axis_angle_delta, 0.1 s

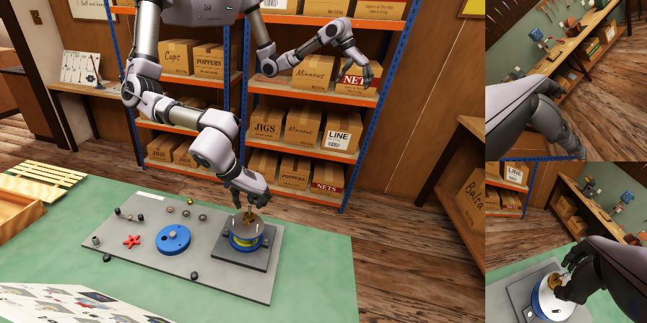R 460 -359 147, -1 1 -100, 68 73 0, 38, tips 16 20 124, 23 72 125, 5 74 125, -12 42 59, -28 39 53. L 531 326 354, 0 0 -100, -100 0 0, 96, tips 15 12 123, 26 -105 124, 5 -106 125, -16 -106 122, -40 -102 103. Base. Camera 708 -795 612, -45 71 -55, 83 55 4

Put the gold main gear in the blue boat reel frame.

right position: -1.8 -0.4 3.7; rotation: 0.60 -0.80 0.00 0.5; gripper: 3.8; thumb: 0.0 0.1 0.0; index: 0.0 0.0 0.0; middle: 0.0 -0.1 0.0; ring: 0.0 -0.1 0.5; little: 0.0 -0.1 0.5
left position: 0.0 0.0 0.0
base: 0.0 0.0 0.0
